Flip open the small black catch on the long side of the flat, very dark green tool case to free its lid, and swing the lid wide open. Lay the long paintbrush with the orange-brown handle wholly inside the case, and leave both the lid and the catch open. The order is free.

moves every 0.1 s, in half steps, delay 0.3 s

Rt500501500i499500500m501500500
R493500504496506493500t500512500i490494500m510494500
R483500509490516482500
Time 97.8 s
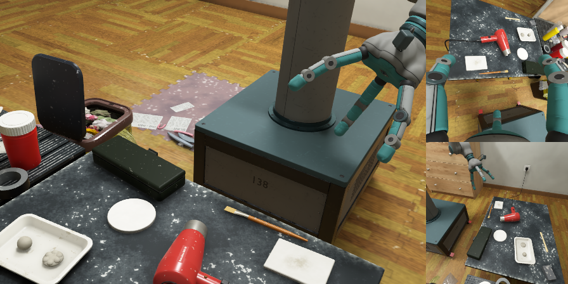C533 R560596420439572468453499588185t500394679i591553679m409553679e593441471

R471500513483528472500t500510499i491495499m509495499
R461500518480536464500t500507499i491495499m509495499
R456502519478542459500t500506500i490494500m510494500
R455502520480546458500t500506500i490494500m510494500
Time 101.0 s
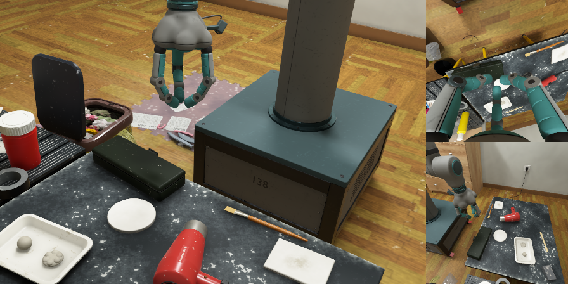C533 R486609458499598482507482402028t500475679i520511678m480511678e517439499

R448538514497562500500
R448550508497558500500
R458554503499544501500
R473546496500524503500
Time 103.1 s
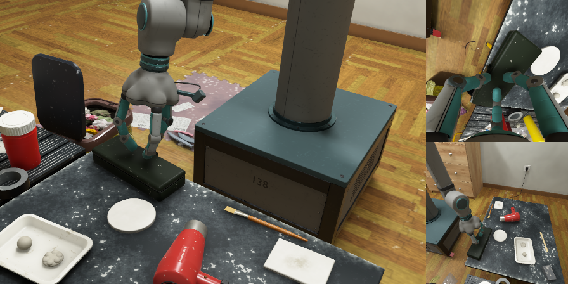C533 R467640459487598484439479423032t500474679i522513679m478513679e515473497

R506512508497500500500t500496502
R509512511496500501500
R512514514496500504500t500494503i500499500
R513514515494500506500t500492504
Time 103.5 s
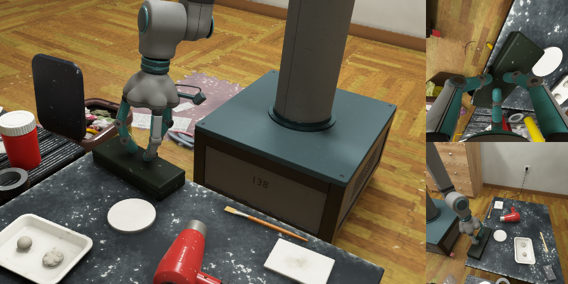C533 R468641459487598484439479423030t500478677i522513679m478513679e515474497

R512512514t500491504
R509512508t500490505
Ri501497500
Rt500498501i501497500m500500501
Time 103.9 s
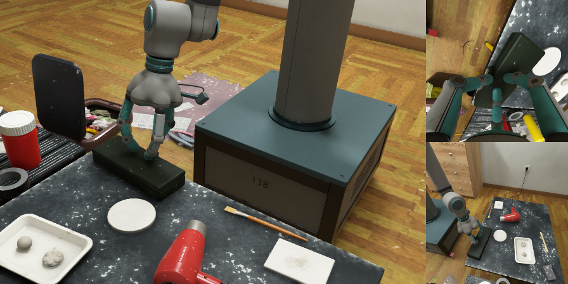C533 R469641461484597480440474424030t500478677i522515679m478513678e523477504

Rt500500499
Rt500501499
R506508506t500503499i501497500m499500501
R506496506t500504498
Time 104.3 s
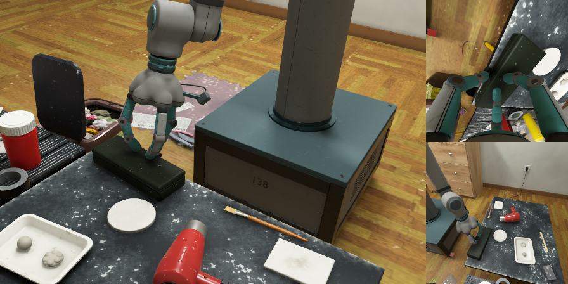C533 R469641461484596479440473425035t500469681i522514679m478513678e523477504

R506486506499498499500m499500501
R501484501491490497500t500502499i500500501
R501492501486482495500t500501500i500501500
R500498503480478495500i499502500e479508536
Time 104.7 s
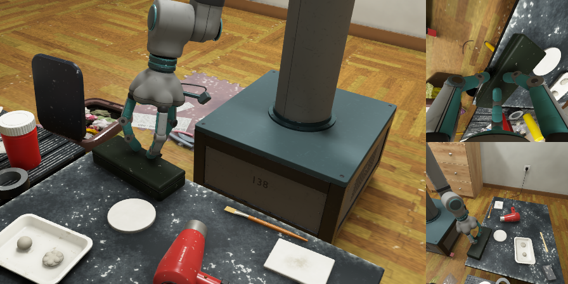C533 R470640462484596479440474424033t500473679i523511679m477513679e524476505

R503500506476476496500
R504498507475476500500
R504498504475478503500
R504500504473480507500e499524530
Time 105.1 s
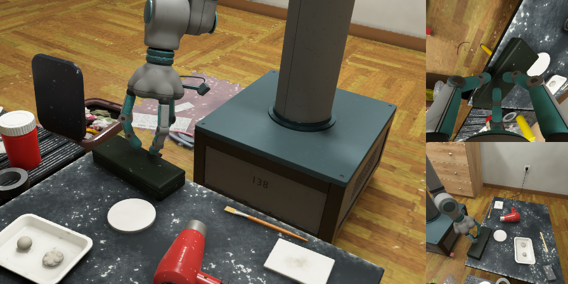C533 R470639462489594468448468421032t500474679i523512679m477513679e521476509

R504498504472484512500e502524524
R506498506473490516500e510524518
R506500506475494520500e513524513
R506502508475496523500e510528510
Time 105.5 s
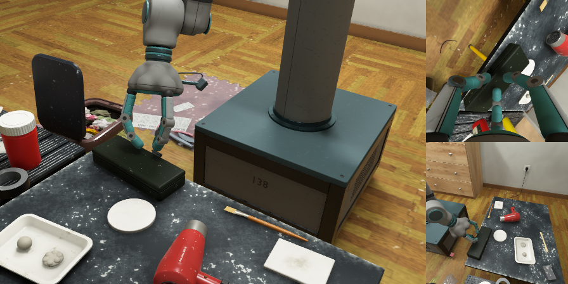C533 R472638462494584447465448422032t500474679i522513679m477513679e520482518

R504504507475498523500e503534508
R504506507473498519500e493542513
R503508508475496515500e488546516
R503512506486496509500e492534511
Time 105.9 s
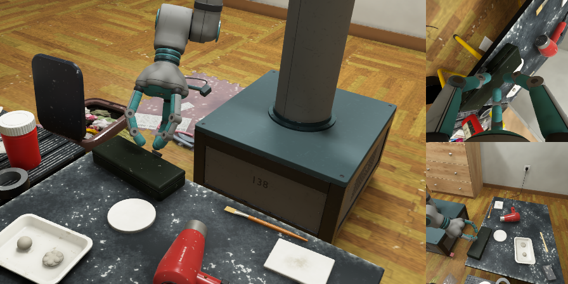C533 R472638463486571431478430432032t500474679i522513679m477513679e521488521

R501512501
R500508500
R500506500
R497502497
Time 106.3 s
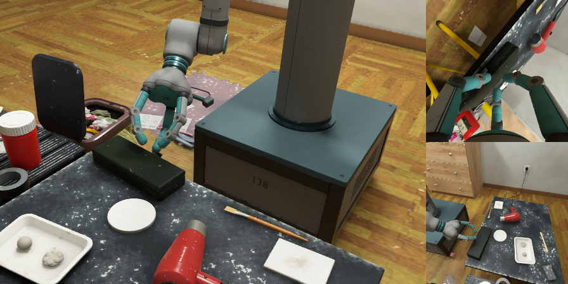C533 R473639464482559421487419442032t500474679i522513679m477513679e519494523

R497500494
R497498494
R496498493
R494498494
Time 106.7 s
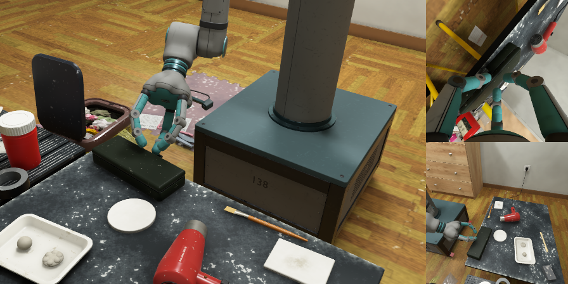C533 R472641463482559421487419443032t500475679i522513679m477513679e519496523

R496498496
R497494497
R497490497
R499486499
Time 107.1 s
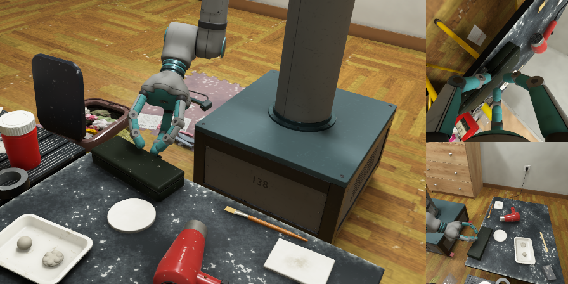C533 R472640462482559421487419442032t500474679i522513679m477513679e519496522

R499482499
R499478496
R494470492
R491464489
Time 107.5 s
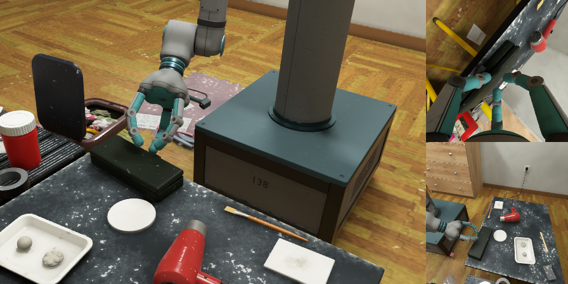C533 R471638462481559421487419442032t500474679i522513679m477513679e519493522

R488460486499500499500
R483456478
R478456471
R473462465t500501500
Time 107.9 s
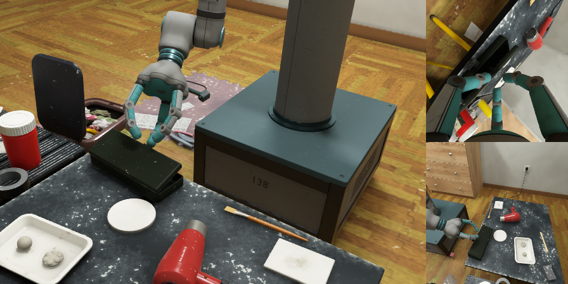C533 R470631460481559422487419442032t500474679i522513679m477513679e519486521

R470468462500500500500
R467478457503500500500
R464486454507500498500
R461494451514500497500t500499500e498496476
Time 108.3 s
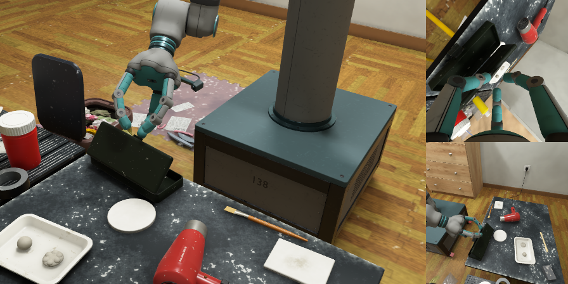C533 R464622453481559421486419443032t500474679i522513679m477513679e518480518

R464504451518500495500
R468512455518500495500
R473518462517500497500t500496501
R477518469514500497500t500498501
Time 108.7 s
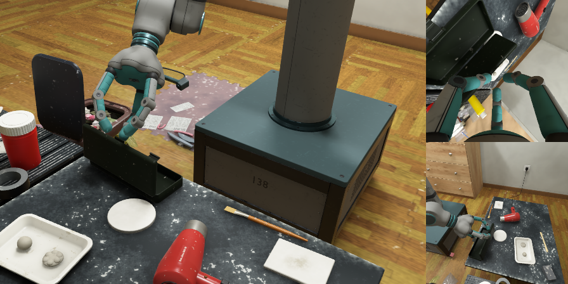C533 R456620442482565426485424437030t500477678i522513679m477513679e517479512

R481512476511500497500
R491506486507500498500t500501500
R499502496
hold
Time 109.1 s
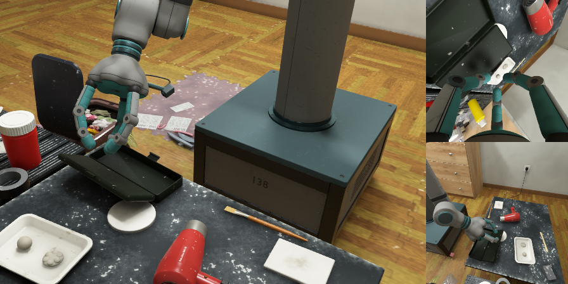C533 R450624435485574434483432428033t500473679i522513679m477513679e514481507

hold
Rt500499500i501500500m500501500
Rt500486505i512507505m489507504
Rt500464507i535520507m466520507
Rt500438504i556532503m446531503
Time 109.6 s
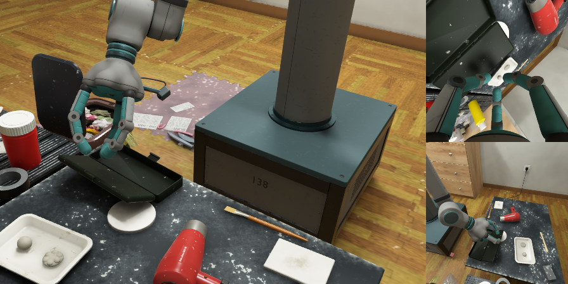C533 R450625434485575436483434427032t500474679i522513679m477513679e514481507

Rt500438496i556532495m444532495
Rt500458492i538522492m461522492
Rt500480494
hold
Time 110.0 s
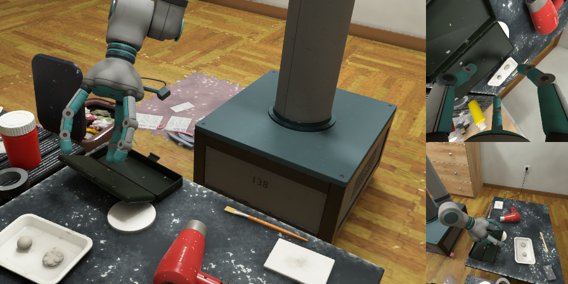C533 R450624434485575436483434427150t500414685i573542685m428542685e514481507

Rt500497499
hold
R503498500501500499500t500509500i493496500m506497500
R511492497501500493500t500513500i489494500m511494500
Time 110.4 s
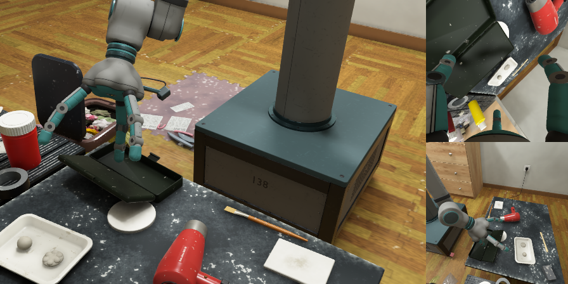C533 R450624434485575436483434427185t500394679i591553679m409553679e514481507

R523484494504498487500t500512500i490494500m510494500
R537478491505498483500t500508500i490494500m509495500
R552474486507498479500t500506500i490494500m510494500
R565476485511500480500t500505500i490494500m510495500
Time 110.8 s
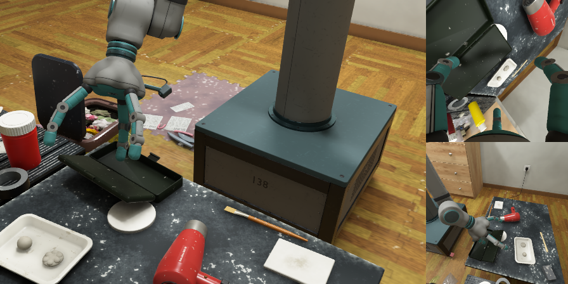C533 R453623433489577437480436426168t500406679i581547679m419547679e513478506

R572478483512502484500t500506500i490494500m510495500
R576486482514504491500t500507500i490494500m510494500
R575492480517506497500t500508500i490494500m510494500e548466471
R576496479517508503500t500508500i490494500m510494500
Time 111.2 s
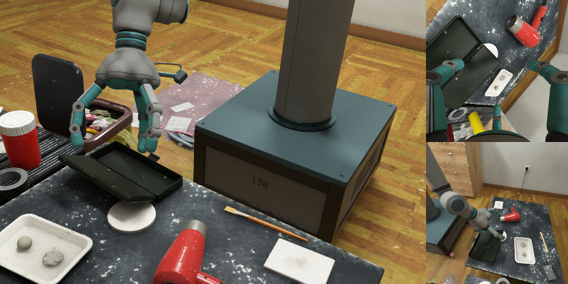C533 R466618430499582443471445422145t500414679i569540679m430541679e514467502

R575498480517508505500t500509500i490494500m510494500
R576504482519510510500t500509500i490494500m510494500
R572508480519510515500t500509500i490494500m510494500
R569512483517510514500t500509500i490494500m510494500
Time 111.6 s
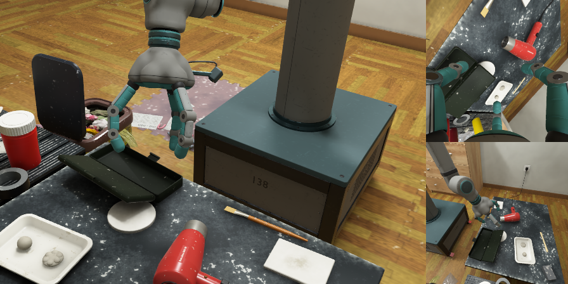C533 R483617426495589454466455417119t500424679i557533679m442534679e528460495

R565514485517510511500t500510500i489494500m511494500
R562516485517510508500t500511500i489494496m511494498
R562520485516510507500t500512499i489494490m511494491e541524495
R559526485516508504500t500512500i490494486m510494487e522510466
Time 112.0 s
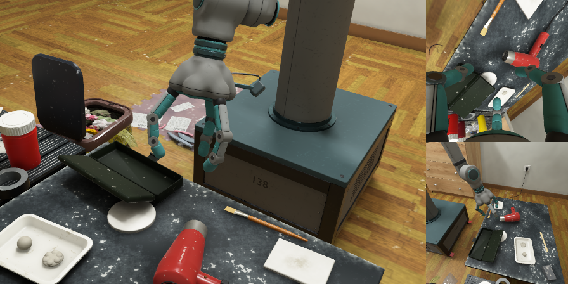C533 R496619423484592465464462415097t500434679i546527679m453527679e543463494

R556530485517506500500t500512498i490494486m511494485
R551534485515506496500t500512493i491495491m510494490
R545538488515506490500t500512488i491495496m509494495e513514429
R539540491514504486500t500511486i494497499m508495498e510522435
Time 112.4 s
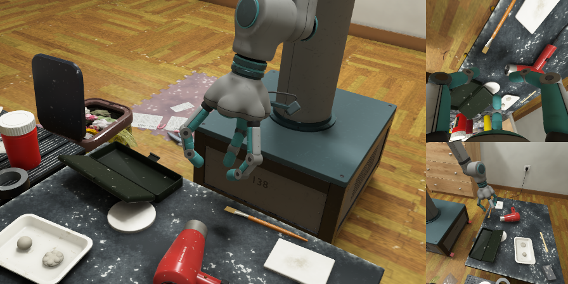C533 R511625420478596481459473413061t500451679i530517665m469518666e555468488

R535540490512504484500t500512489i495497500e505526441
R530540492514504483500t500510494i496497500m504498500e498532451
R524538493512502481500t500507498i497498500
R520534494508502483500t500505499m502499500
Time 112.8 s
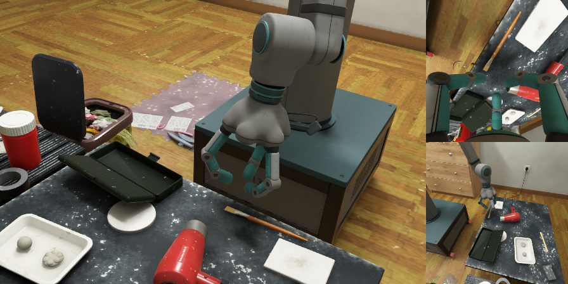C533 R521634418486599492454486413036t500467663i522513661m479512661e557473474

R513524496505502486500t500504500
R506514494504500490500t500503499i499499499m501499499
Rt500504498i495498497m504498497
Rt500501499i498499499m502499499
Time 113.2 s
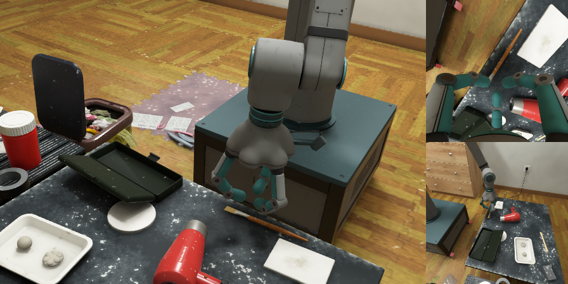C533 R526642417498600499451498413026t500475661i519511661m481511661e556482469

Rt500503499i496498498m504498498
Rt500500501i502501501m498501501
R501512501
R503536503i503502502m497502502
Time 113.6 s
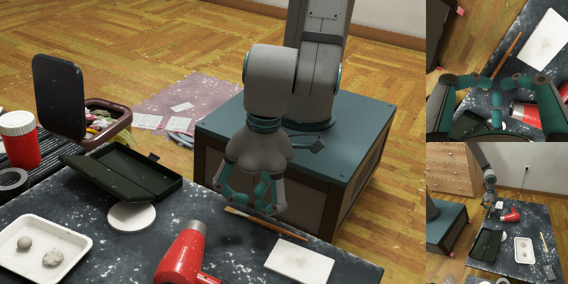C533 R526643417500600500451500413021t500478660i516510659m483510659e555483469

R503552503
R501552501
R501538499
R500522500
